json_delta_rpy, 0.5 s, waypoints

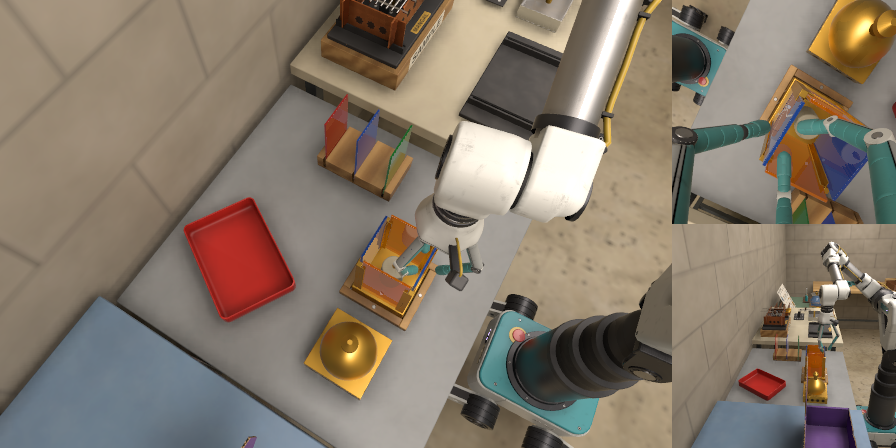R 398 98 179, 0 0 -100, 100 -4 0, 32, tips 0 -23 199, 19 11 199, -19 11 199. Base. Camera 409 376 872, 19 -35 -92, -88 -48 0

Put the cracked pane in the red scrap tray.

{"arm": {"position": {"x": -0.7, "y": 0.3, "z": -17.9}, "grip": 0.09, "thumb": {"thumb_x": 0.0, "thumb_y": 7.9, "thumb_z": 0.0}, "index": {"index_x": -7.7, "index_y": -3.9, "index_z": 0.0}, "middle": {"middle_x": 7.6, "middle_y": -4.9, "middle_z": 0.0}}, "base": {"forward": 0.0, "left": -0.1, "turn_left": 0.0}}
